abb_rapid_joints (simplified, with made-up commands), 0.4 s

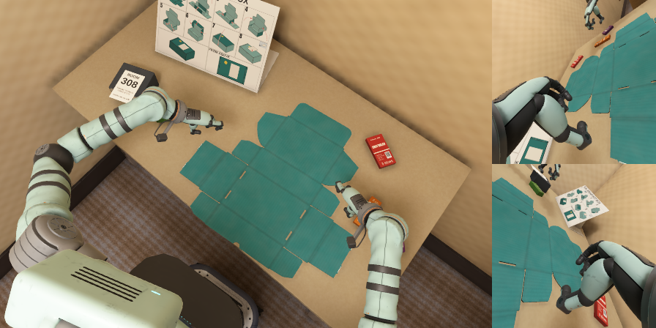R joints 39 41 -26 80 100 -65 -23, 565 -186 116, 11 21 -97, 54 81 24, 28, tips 13 11 91, 13 67 91, 5 37 62. L joints 30 55 -24 95 100 -61 -13, 518 244 136, 11 -18 -98, -63 75 -21, 28, tips 13 -11 91, 13 -67 91, 5 -37 62. Torso joints 285. Base. Camera 175 -142 1144, 30 22 -93, 57 -82 -1
T_ROB_R: MoveAbsJ [39.1,41.0,-25.9,80.2,99.7,-65.4,-22.6], v10, fine, tool0;
T_ROB_R: g_MoveTo 27.9;
T_ROB_R: Set_thumb [13.3,11.1,90.8];
T_ROB_R: Set_index [13.1,66.6,91.2];
T_ROB_R: Set_middle [4.9,36.6,62.5];
T_ROB_L: MoveAbsJ [30.1,54.6,-24.1,95.2,100.0,-61.1,-13.1], v10, fine, tool0;
T_ROB_L: g_MoveTo 28.0;
T_ROB_L: Set_thumb [13.2,-11.0,90.8];
T_ROB_L: Set_index [13.2,-66.6,91.1];
T_ROB_L: Set_middle [4.8,-36.5,62.5];
Set_torso [285.4];
Set_base [0.0,0.0,0.0];

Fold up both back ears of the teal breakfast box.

T_ROB_R: MoveAbsJ [43.0,31.2,-23.8,57.6,108.7,-68.9,-49.5], v300, fine, tool0;
T_ROB_R: g_MoveTo 28.4;
T_ROB_R: Set_thumb [13.2,10.5,91.1];
T_ROB_R: Set_index [13.2,68.1,91.3];
T_ROB_R: Set_middle [4.4,36.6,62.3];
T_ROB_L: MoveAbsJ [42.9,35.8,-27.2,65.1,109.2,-66.9,-42.5], v400, fine, tool0;
T_ROB_L: g_MoveTo 28.4;
T_ROB_L: Set_thumb [13.2,-10.4,91.1];
T_ROB_L: Set_index [13.2,-68.0,91.2];
T_ROB_L: Set_middle [4.4,-36.6,62.3];
Set_base [-0.1,0.0,0.0];
